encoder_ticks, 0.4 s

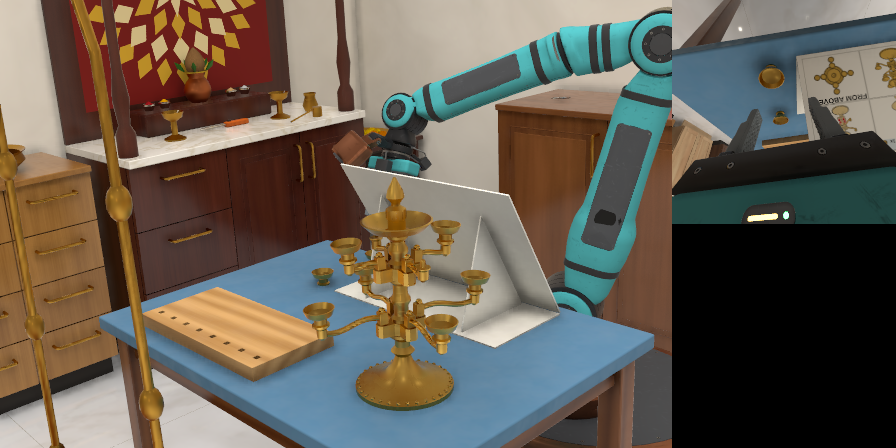R joints 42 -21 132 26 64 -82, 408 -191 120, 36 21 -91, -50 87 0, 66. Base. Camera 1002 1486 642, -27 -92 -29, -95 30 -7
2525,1805,3545,2348,2778,1111,66,0,0,2048

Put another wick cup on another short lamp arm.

2542,1843,3576,2358,2723,1061,66,0,0,2048
